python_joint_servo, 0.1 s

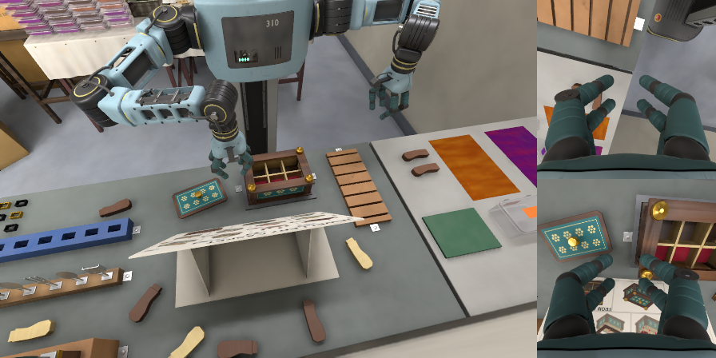R joints 76 44 -74 116 84 -100 -23, 410 -132 140, -1 0 -100, -5 100 1, 33, tips 18 -25 131, 19 24 131, -19 25 131, -19 -24 131. L joints 106 98 -95 137 -83 99 -127, 312 342 180, 0 0 -100, -97 -23 0, 31, tips 18 23 131, 19 -23 131, -19 -23 131, -19 23 131. Torso joints 666. Base. Camera 840 -119 691, -56 11 -82, 20 98 -1
right.servo_j([1.326, 0.769, -1.283, 2.031, 1.471, -1.747, -0.396])
right.gripper.move(0.033)
right.move_thumb(0.018, -0.025, 0.131)
right.move_index(0.019, 0.024, 0.131)
right.move_middle(-0.019, 0.025, 0.131)
right.move_ring(-0.019, -0.024, 0.131)
left.servo_j([1.854, 1.712, -1.652, 2.398, -1.453, 1.730, -2.213])
left.gripper.move(0.031)
left.move_thumb(0.018, 0.023, 0.131)
left.move_index(0.019, -0.023, 0.131)
left.move_middle(-0.019, -0.023, 0.131)
left.move_ring(-0.019, 0.023, 0.131)
torso.move(0.666)
base.move(0.000, 0.000, 0.000)

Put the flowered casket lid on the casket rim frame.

right.servo_j([1.242, 0.965, -1.303, 2.062, 1.404, -1.653, -0.664])
right.move_ring(-0.019, -0.025, 0.131)
left.move_thumb(0.019, 0.023, 0.131)
left.move_index(0.019, -0.024, 0.131)
left.move_ring(-0.019, 0.022, 0.130)
